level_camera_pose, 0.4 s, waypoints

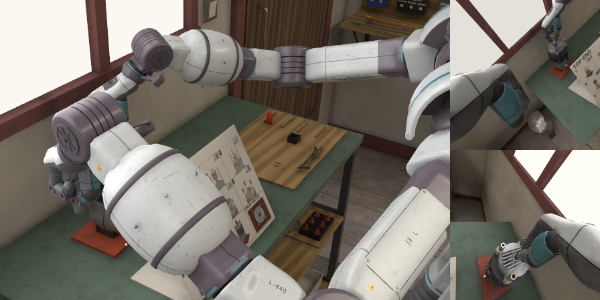R -273 743 1287, -4 100 -1, -96 -4 -27, 0, tips 22 46 153, 25 71 155, 9 56 79. L -245 637 853, 0 100 0, 67 0 -74, 0, tips 29 -55 100, 26 -61 154, 8 -55 93. Base. Camera 1038, 2 51 86, 100 -3 0
R432686572496600499404496473000t500500500i500500500m500500500 L439659463500600500567500426000t500500500i500500500m500500500 B500500500

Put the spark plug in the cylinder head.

R432687572496600499404496473000t502511497i502490497 Li500501500
